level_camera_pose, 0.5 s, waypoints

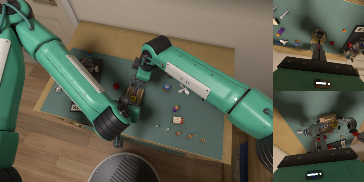R -8 576 300, -29 95 8, -26 0 -97, 13. L -47 564 173, 12 87 49, -97 -1 25, 2. Base. Camera 700, -2 93 38, 100 3 0
R498644325471595508474500403013 L488641293512587549403499525002 B500500500

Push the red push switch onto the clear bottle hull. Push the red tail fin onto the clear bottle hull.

R498644325471595508474500403000 L489641294508594533403499525000
